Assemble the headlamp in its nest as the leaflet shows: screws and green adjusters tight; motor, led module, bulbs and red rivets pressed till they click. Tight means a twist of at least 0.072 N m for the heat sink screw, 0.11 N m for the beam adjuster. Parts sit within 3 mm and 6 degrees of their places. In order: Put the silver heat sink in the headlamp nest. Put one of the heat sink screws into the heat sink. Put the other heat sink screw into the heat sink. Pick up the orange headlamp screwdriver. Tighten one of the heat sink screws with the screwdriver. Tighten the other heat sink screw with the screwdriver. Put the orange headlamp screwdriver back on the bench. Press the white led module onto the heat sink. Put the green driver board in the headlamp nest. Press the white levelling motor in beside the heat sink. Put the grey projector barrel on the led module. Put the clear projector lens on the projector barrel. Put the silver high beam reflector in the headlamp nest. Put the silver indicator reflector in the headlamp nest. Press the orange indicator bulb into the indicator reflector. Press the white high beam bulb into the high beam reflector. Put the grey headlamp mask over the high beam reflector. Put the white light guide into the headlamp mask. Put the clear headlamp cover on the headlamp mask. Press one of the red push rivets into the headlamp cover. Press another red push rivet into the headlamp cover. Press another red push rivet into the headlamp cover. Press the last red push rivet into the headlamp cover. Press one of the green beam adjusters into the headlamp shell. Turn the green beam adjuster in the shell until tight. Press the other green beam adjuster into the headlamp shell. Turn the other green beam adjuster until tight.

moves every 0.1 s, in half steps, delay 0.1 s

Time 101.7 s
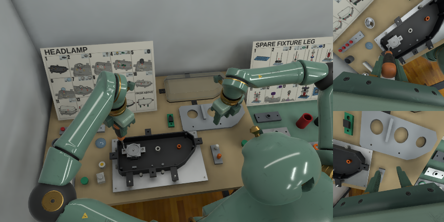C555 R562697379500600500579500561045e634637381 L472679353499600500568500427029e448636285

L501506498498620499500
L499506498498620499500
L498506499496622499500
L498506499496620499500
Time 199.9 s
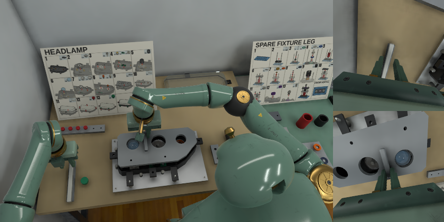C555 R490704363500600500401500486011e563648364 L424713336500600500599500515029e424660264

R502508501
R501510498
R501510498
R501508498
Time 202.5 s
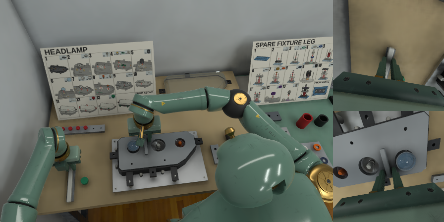C555 R490712363500600500401500486020e563652365 L424722337500600500599500514013e424662264

R500496500
R500482500 L502488499
R504464501500498500500 L506478500500498500500
R512448508500492500500 L516468501500490500500
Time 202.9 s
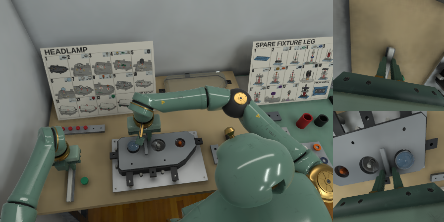C555 R490709363500600500401500485020e563652365 L424720337500600501599500515013e424662264

R523442521500480500500 L529464500500482500500
R540460541500448500500 L546464501499468502500
R554482558500418500500 L560466501498454499500
R559498561500402500500 L572468505500442500500
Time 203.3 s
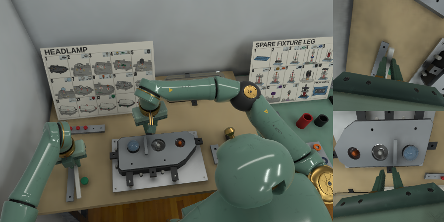C555 R498699371500600500413500450020e571644369 L433712337500600500593500538013e424660265

R558504559502396501500 L580470503500434500500
R556506558502394501500 L585472502500432500500
R558508559501394498500 L589474502500430500500e504488535
R556510558501396498500 L589478503501430498500e506486537
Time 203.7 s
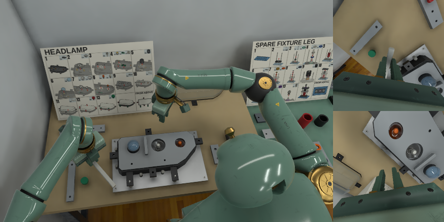C555 R511701384500600500474500403020e583643375 L451706338499600500562501578013e425658271

R556508558500396500500 L589476503501430498500
R556508558500394500500 L587478503501432498500
R556508558502394501500 L583482502500436500500
R555510560502394501500 L575488501500442500500
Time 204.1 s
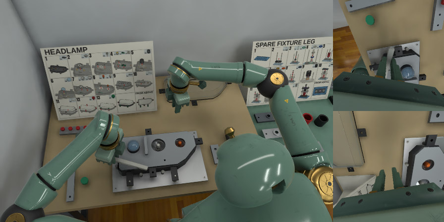C555 R521703396500600499542500409020e591643379 L468702339499600500522500598013e426656278

R556508558500394500500 L568492504501452498500
R554510556501396498500 L558500503501466498500
R552512555502400499500 L548508500501478498500
R549516552500412500500 L532518499501488498500
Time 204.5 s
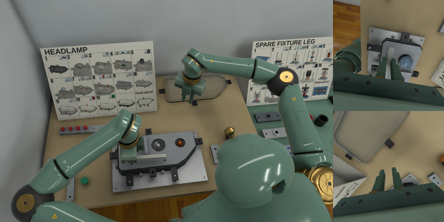C555 R533706408500600499594500466020e600644381 L481702339499600500490500599013e429656289

R545520547500428500500 L515522500
R537526538501450498500 L506520500
R527532527501474498500 L502512499500500500500
R514530515502490501500 L500506500
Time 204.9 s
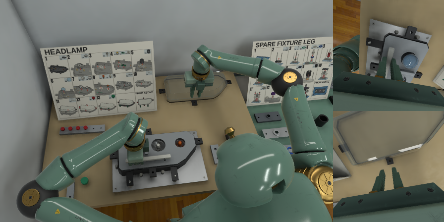C555 R542711418500600499599500512020e605646383 L485706339500600500486500599013e430659292

R505520506
R501510498
hold
L501498498
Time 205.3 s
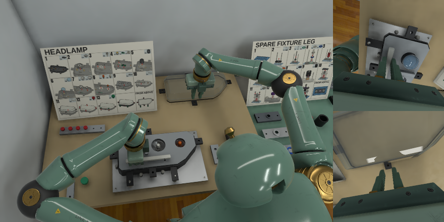C555 R544715419500600500599500515020e606649384 L485707339500600500486500599013e430659292

R500498500
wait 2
R499514498500500500520 L501500496
R499528498 L502504494
R499538498 L501510496
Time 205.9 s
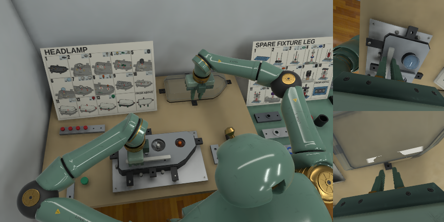C555 R543718419500600500599500515040e606651384 L485707339500600500486500599013e430660292

R501542498500502500500 L501516498
R501536498 L501516498
R500522500 L501512498
R500510500 L501506498
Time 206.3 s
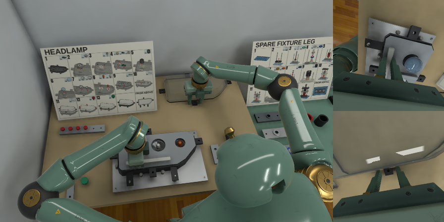C555 R543726419500600499599500514040e605655385 L485710339500600500486500599013e429661292

R501502498
hold
hold
L501498498500500500500
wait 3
R500498500500500500460 L500500500500500500514
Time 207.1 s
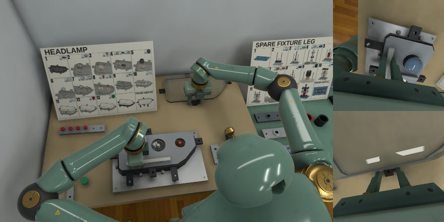C555 R543726419500600500599500514040e605655385 L485710339501600500486500599013e429662292

L500500500500500500509
R501500498
hold
R501498498 L501498498
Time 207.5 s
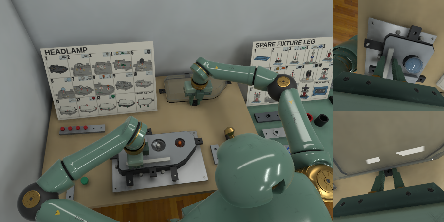C555 R543726419500600500599500514023e605655385 L485710339501600500486500599022e429662292

R502486494 L501486498499500502500
R502470488 L498470499
R505456468 L485460510
R508450444 L466456523
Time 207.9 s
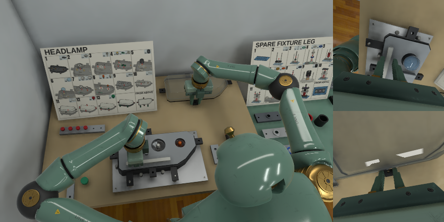C555 R544723417500600499599500514024e606654385 L484706339500600500486500599022e430660292

R508454417 L442464541
R508460396502498499500 L421478556500502500500
R505466385 L408492562
R501468377 L403500567
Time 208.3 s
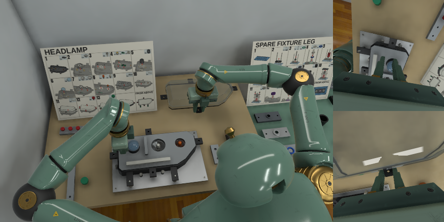C555 R545714398500600500599500514024e614646383 L470700350501600500487501599022e429656290

R493472377 L403504567501502502500
R485472376500500500500 L402504569
R476470376 L403506567501502502500
R466470381 L408508562
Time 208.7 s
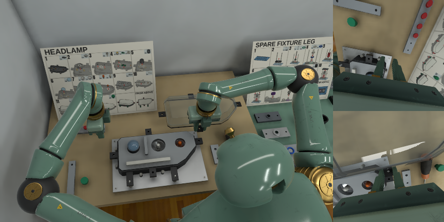C555 R542708371500600500599500513024e614641382 L449701365501600499488501599022e431655294

R453472386 L419512555
R439472390 L431518548
R425470402 L448528535501502502500
R413470414 L466534523
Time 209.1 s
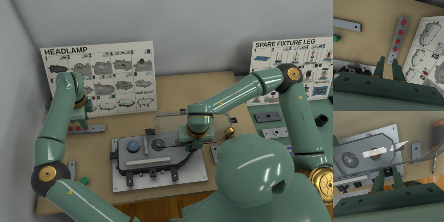C555 R529701345501600500599499513024e593635376 L431705377500600499489501599022e437656305

R402474429 L484530512
R394480441 L494524505
R402496458 L500512500
R414514472
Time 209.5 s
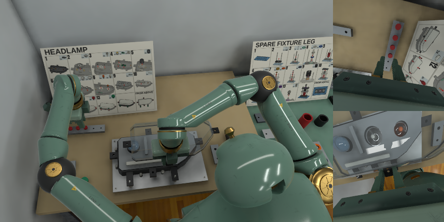C555 R510698334501600499599499514024e576634367 L429711379500600500490500599022e438658307

R442532485
R473544494501500502500
R490538499
R498526499
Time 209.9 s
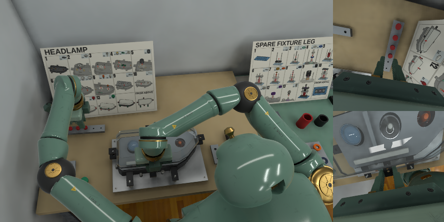C555 R499705331501600499599500514024e564639361 L429711379500600500490500599022e437659307

R500514500
hold
hold
R501496498
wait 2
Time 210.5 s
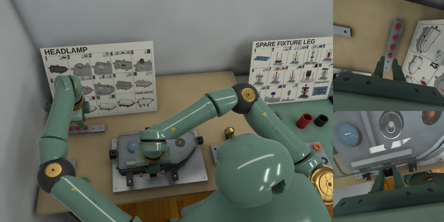C555 R499708331500600499599500514023e564641362 L429711379500600500490500599022e437659307

R500502500502500499500 L499512502501500498506
R499508502501500496500 L501526504
R498514501 L500534506
R500518500 L500536506
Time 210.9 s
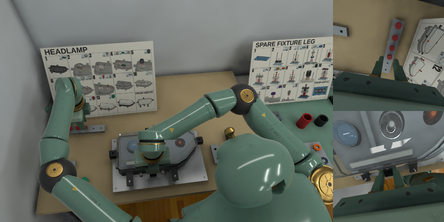C555 R499710332502600499599498514024e563642361 L429716380501600500490500599028e438661308

R501518498 L499530502
R501514498 L500520500
L500508500
R502502499
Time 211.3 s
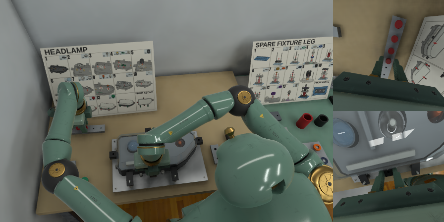C555 R499713332502600501599498514024e562644361 L429721380501600500489500599028e438664308

hold
hold
R501498498502500501500
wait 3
R500498500500500500515 L501498498500500500472
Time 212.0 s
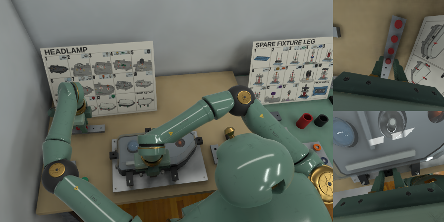C555 R499713332502600501599498514023e562644361 L429721380500600500489500599028e438664308

R500498500500500500509
hold
hold
hold
R502486499498500499500 L502490499
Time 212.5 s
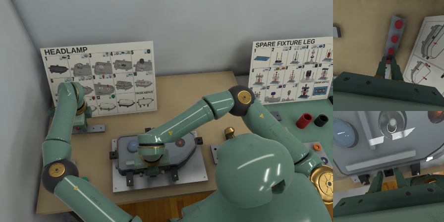C555 R499713332502600501599498514032e562644361 L429721380501600500489500599015e438664308

R502468499 L504480499
R504446501 L511470497500504500500
R509430505 L524464497500512500500
R534428525 L539462495500524500500
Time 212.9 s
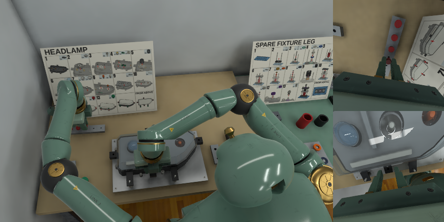C555 R499707332502600500599498514032e563640361 L430717380501600500491500600015e438662308

R565438547 L554464493500536500500
R591450560 L569466493500550500500
R603462560 L579466492498558499500
R611468556 L584470490498562499500
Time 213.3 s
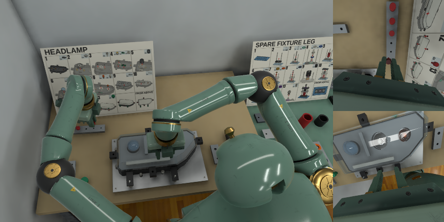C555 R511693341501600499599499514032e578632367 L441709379500600501517499598015e437657306

R612470552502500499500 L586472490499564498500
R615470549 L588472491499566498500
R618472546 L588470491501564498500
R619472542501500498500 L588472491501564498500
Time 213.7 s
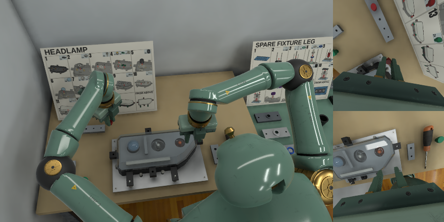C555 R535686352500600500599500514032e604628374 L459703377500600500562500579015e439653307

R620470538 L586472490498564499500
R619472535 L584476492498562499500
R619472535501500498500 L580480490500558500500
R619472533 L576488491501546498500
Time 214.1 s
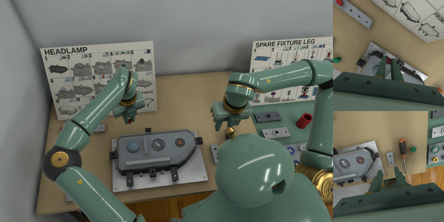C555 R561680361500600500599500514032e632628373 L478698375500600499591500541015e444648312

R618474531 L567496493501534498500
R605480525501500498500e596532460 L547514495500520500500
R592486521e579538465 L526530495
R578494519e560538472 L511536497
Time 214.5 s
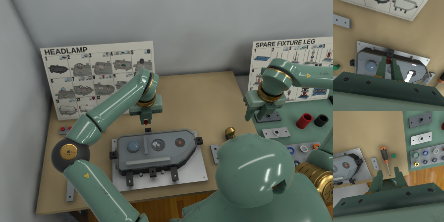C555 R585675367499600500599501515032e657634364 L492697373500600500599500515015e448647316

R562504514e546538480 L502532499
R541512508e529528488 L498522499500500500500
R524516505e517518492 L498516499
R510512501e507510498
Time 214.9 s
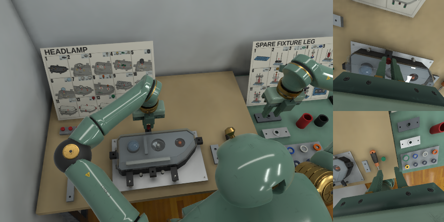C555 R599675370499600500599501515032e667642359 L494704373500600500599500514015e448650317

hold
hold
hold
hold
L500502500
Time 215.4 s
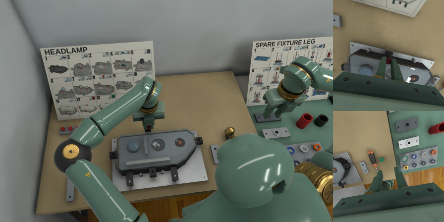C555 R600677371500600500599500515032e668643359 L494705373500600500599500514015e448651317

L500506500
L499512498
L499518498
L501522498
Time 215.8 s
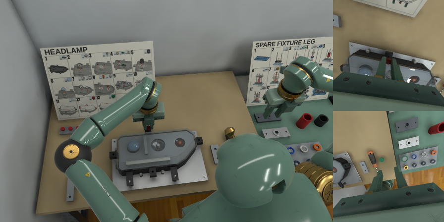C555 R600677371500600500599500515032e668643359 L494707373500600500599500515015e448652317

L502524499
L500520500
L500514500
L500512500
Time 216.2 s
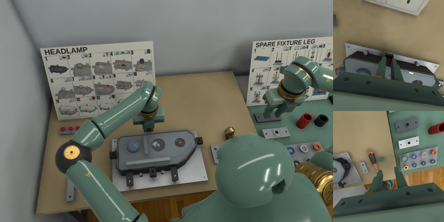C555 R600677371500600500599500515032e668643359 L494711373500600500599500514015e447654318

L500510500
L500506500
L500502500
hold
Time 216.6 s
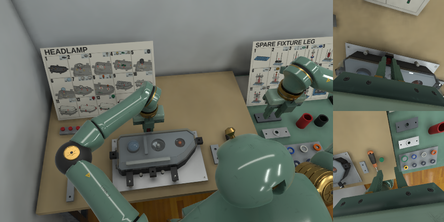C555 R600677370500600500599500515032e668643359 L494711373500600500599500515015e447655318

hold
L500500500
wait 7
L500500500500500500515
L500500500500500500510
hold
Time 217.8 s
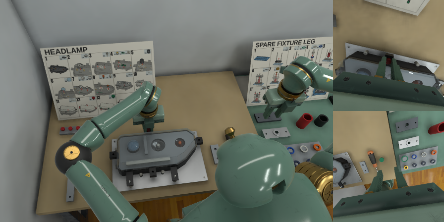C555 R600677370500600500599500515032e668643359 L494711373500600500599500514020e447655318

L501498498
L501494498
L501478498
L498460499
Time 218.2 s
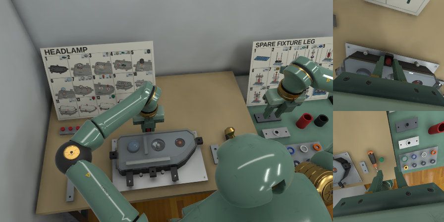C555 R600677371500600500599500515032e668643359 L494710373500600499599500514025e447654317

L490442499500502500500
L471436500500510500500
L430454502500528500500
L394480504498546499500
